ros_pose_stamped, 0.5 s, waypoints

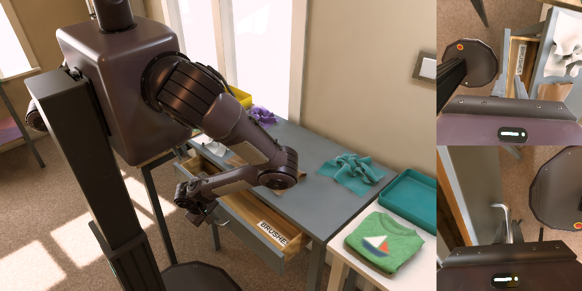R 202 -13 715, 43 0 -90, -90 -1 -43, 12. L 233 199 883, 21 0 -98, 98 0 21, 20. Base. Camera -192 -680 1613, 45 67 -59, 78 -62 -10
right_pose: {position: {x: 0.2015, y: -0.0125, z: 0.7153}, orientation: {x: -0.692, y: 0.688, z: -0.154, w: 0.154}}
right_gripper: {position: 0.0116}
left_pose: {position: {x: 0.2328, y: 0.1995, z: 0.8832}, orientation: {x: 0.704, y: 0.703, z: 0.072, w: 0.075}}
left_gripper: {position: 0.0205}
base: {forward: 0.0000, left: 0.0000, turn_left: 0.000}

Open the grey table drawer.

right_pose: {position: {x: 0.1994, y: -0.0108, z: 0.7145}, orientation: {x: -0.690, y: 0.690, z: -0.152, w: 0.154}}
right_gripper: {position: 0.0003}
left_pose: {position: {x: 0.2329, y: 0.1997, z: 0.8830}, orientation: {x: 0.704, y: 0.703, z: 0.072, w: 0.075}}
base: {forward: -0.0376, left: -0.0001, turn_left: 0.000}
